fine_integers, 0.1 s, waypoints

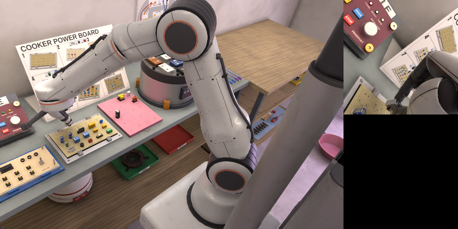R 634 160 70, 4 -39 -92, 100 -6 7, 0, tips 21 54 176, 23 80 177, 9 64 89, -14 61 80, -31 59 72. Base. Camera -111 488 780, 49 -60 -64, -69 -71 15
63390,15954,7035,20563,19055,-3381,0,2133,5352,17572,2282,8019,17715,944,6428,8901,-1417,6064,7957,-3135,5921,7186,0,0,0

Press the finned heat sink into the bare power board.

63517,16034,4832,20566,19105,-3287,0,2243,6750,17115,2470,6694,17243,937,6421,8878,-1483,6028,8017,-3021,5914,7255,17,4,10
